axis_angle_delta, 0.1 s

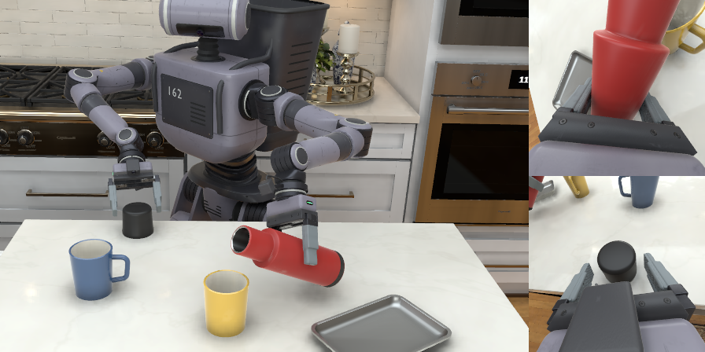R 484 203 55, 47 73 -50, 84 -55 -1, 94. L 473 682 101, 44 47 -77, 7 -87 -49, 76. Camera 1319 1338 722, -70 -61 -38, -67 74 4

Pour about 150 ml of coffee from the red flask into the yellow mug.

right position: -1.8 -2.8 1.9; rotation: -0.22 -0.61 0.76 0.1
left position: -0.1 -0.1 0.3; rotation: 0.75 0.66 0.06 0.2; gripper: 6.7
